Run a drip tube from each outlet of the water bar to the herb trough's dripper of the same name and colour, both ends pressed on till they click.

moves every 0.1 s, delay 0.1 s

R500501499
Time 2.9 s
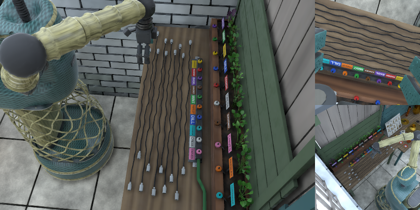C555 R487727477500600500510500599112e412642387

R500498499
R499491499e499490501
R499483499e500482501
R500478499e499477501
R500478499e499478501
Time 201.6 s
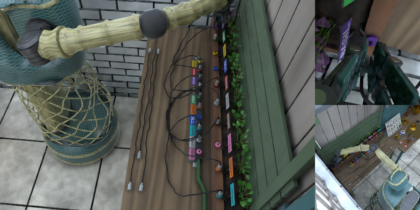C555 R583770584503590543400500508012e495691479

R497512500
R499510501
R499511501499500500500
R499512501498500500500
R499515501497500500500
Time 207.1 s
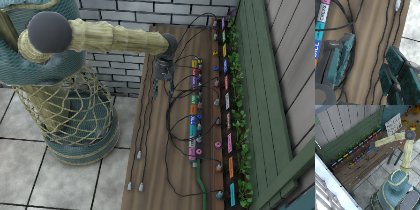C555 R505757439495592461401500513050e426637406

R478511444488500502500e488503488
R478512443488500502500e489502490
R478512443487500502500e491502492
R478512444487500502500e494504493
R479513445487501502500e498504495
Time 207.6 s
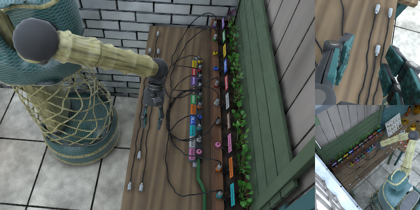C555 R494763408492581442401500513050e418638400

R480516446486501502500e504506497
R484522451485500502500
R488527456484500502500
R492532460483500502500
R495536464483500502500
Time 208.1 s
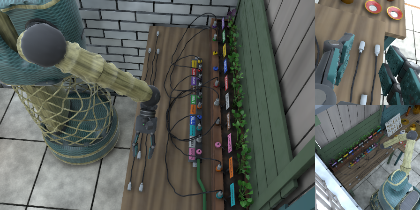C555 R486775380489563424401500515050e422642399

R496535469485500502500
R497531474487499502500
R497521482490499502500
R498513489493500501500
R499506496
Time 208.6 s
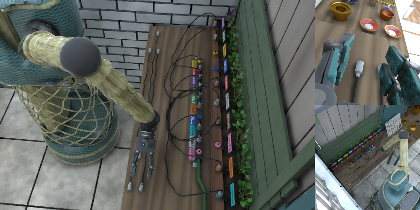C555 R485791366486543411401500515050e445657402

hold
hold
hold
hold
R500500500
R500499500
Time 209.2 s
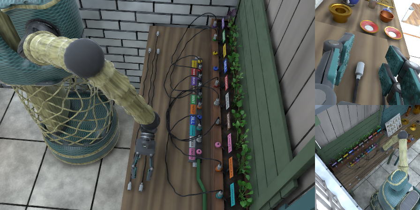C555 R485792365486542410401500515050e446657402

hold
hold
hold
R499505498500500500477
R498511496
R498518493501499500500
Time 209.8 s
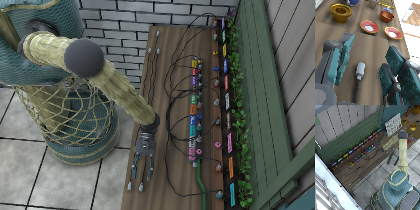C555 R485793364486542410401500515040e446659402

R498521492502499499500
R497519495
R498514498
R500509499
R499505500
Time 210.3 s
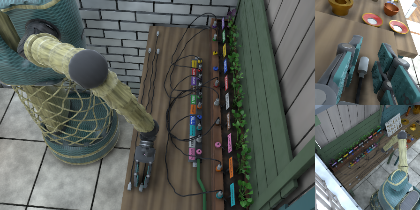C555 R484803361487544411401500514027e448666398

R499502501
hold
hold
R499500501500500500473
hold
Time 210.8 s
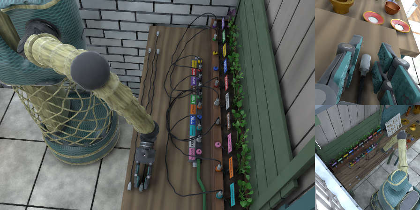C555 R484804361487544411401500514027e449666398

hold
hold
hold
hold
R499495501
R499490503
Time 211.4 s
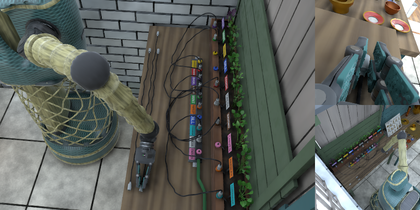C555 R484804361487544411401500514012e448666398

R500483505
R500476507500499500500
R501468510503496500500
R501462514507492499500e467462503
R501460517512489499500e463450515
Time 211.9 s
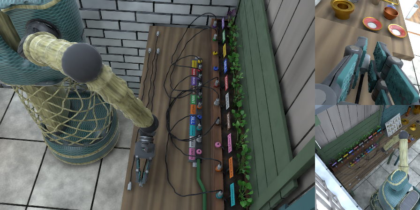C555 R485791364492547412400500509014e438652400

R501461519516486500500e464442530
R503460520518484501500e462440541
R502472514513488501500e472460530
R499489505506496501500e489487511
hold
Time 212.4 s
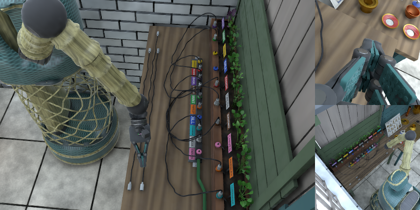C555 R486772373510567427401500486000e422628414

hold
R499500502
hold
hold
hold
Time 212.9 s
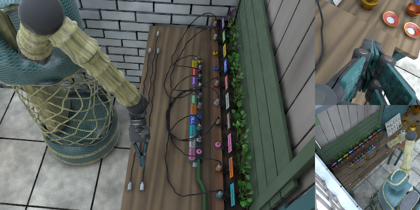C555 R486772373510568428401500486000e421628415

R499504499498501500535
R498506498495503499540
R498512495491506499540
R498519492488508499529
R498526490486509499500
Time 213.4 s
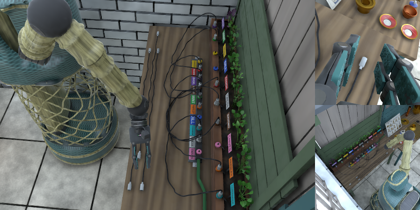C555 R485777371505561421400500493045e433634416

R498529490486509499500
R498526493489507500500
R499521496492505500500
R498514498495503500500
R498509499497502500500
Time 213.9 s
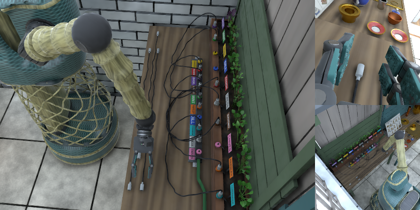C555 R485789366495545411400500506050e452649418

R499504500
hold
hold
hold
R499505499500500500477e504505500
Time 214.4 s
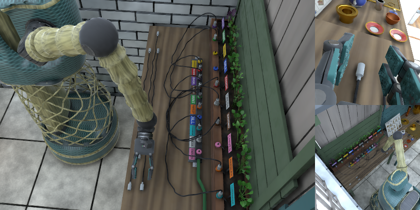C555 R485792366493542410400500508050e455652418

R499511496501500500500e506510497
R498517493
R497520492501499500500
R498519495
R499514498
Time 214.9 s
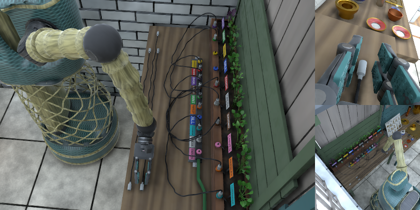C555 R485800362494544410400500507027e458659415

R499509500500500500500
R499505501
R499502501
hold
R499500501500500500473
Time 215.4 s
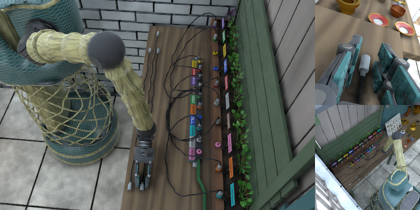C555 R485804362494544410400500507027e460661415

hold
hold
hold
hold
hold
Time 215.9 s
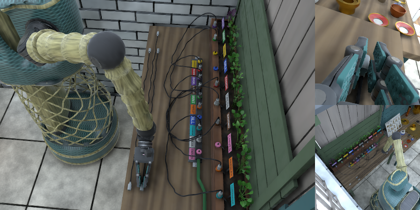C555 R485804362493544410400500507012e460661415

R499495502
R499490503
R500482505
R500474507501499500500
R501465511505495500500
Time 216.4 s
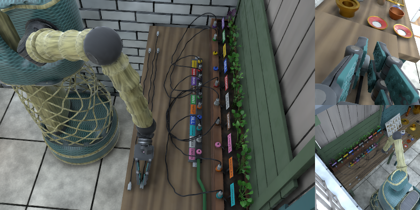C555 R485798363494544411400500507012e458658416

R500459515509491500500e461454507
R501456518514488500500e458444523
R503457521518485501500e459440539
R504457522520483503500e457444543
R504457521521482505500e450452535
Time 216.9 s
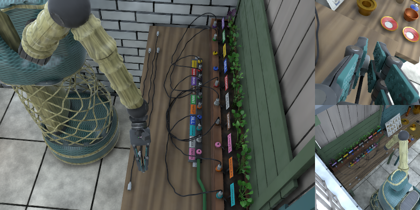C555 R487773373514567427402499481012e432624431

R504465518519484505500e457466525
R506476514515486504500
R508482513511488504500
R508484513510488504500e467495482
R510485516511486505500e450506447
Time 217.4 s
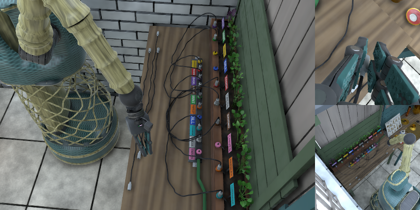C555 R490758382523585453411499455012e412611437

R511488518512483507500e450516434
R516491520511480508500e461522439
R521493526511477509500e475527444
R524492530511475510500e486533445
R525492531511473511500e498539446
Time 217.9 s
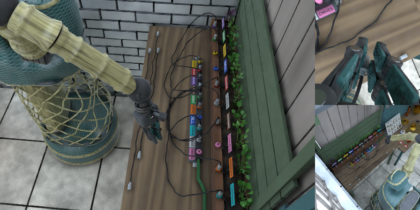C555 R499753392522595477431499427012e394619414

R526494530510472513500
R527494531508472514500
R527494533506473515500
R527495535504473514500
R527496536503472513500
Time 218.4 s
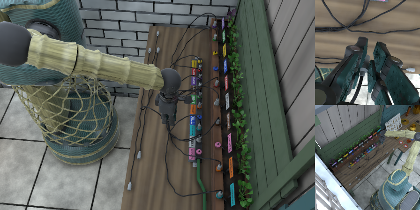C555 R514749409502600499477499403012e403636395

R528499535502471511500
R528502535500470510500e552512519
R527504536499470508500e551509525
R526504538498470507500
R525504537497470507500
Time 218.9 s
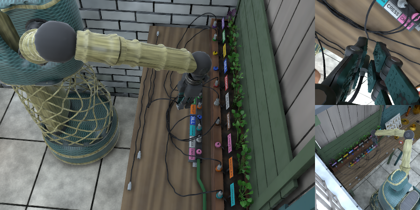C555 R531749431482598493538500408012e434643406

R525505535496470507500
R525511532496470506500
R523518528495471505500
R520528520494471504500
R518537513494472503500e532518522
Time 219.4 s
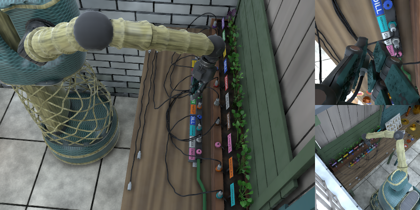C555 R544757447480594472582500443012e455649422

R515544507495473503500e527519517
R511544503495474502500
R506538502496477500500
R502530501498481499500
R499519501499488499500
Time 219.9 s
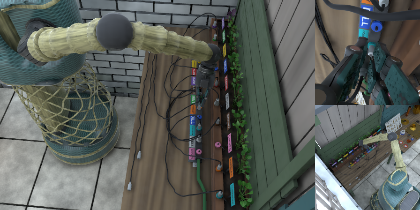C555 R550779449493591458599501485012e466657429

R498511500500493499500
R498505500500496500500
hold
hold
hold
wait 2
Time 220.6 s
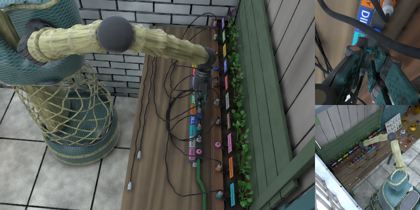C555 R550782449496591458600500493012e466658428

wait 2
R499504502
R501510503499500500500
R503517504
R504520505498500500500
R503518505
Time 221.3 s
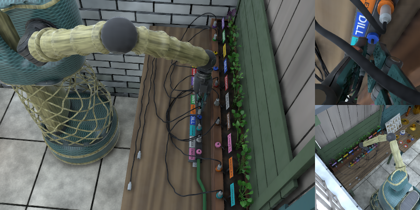C555 R551788450496590456600501492012e470662431

R502515504499500499500
R501512502
R499510501
R498510501501500500500
R498510501
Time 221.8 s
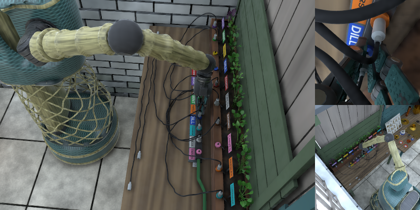C555 R552795451497590456600500492012e473665432

R498513499502500500500
R497516499503500500500
R497518498504501500500
R497518498
R497518498504500501500
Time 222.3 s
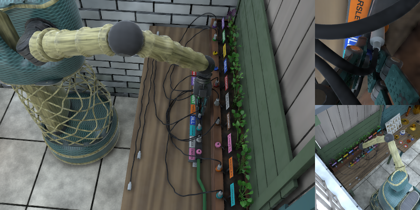C555 R552796451498590456600498492012e474667432

R497516499
R497510499503500501500
R497505500501500501500
R498501500500500501500e501500501
R498498501
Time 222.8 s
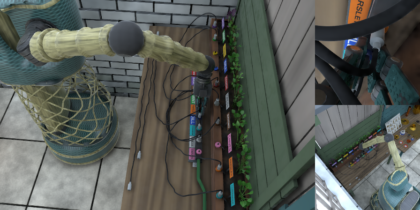C555 R552797451497590456600499493012e474666433

R498497501499501501500
hold
hold
R498498501
R498500501499500500514
hold
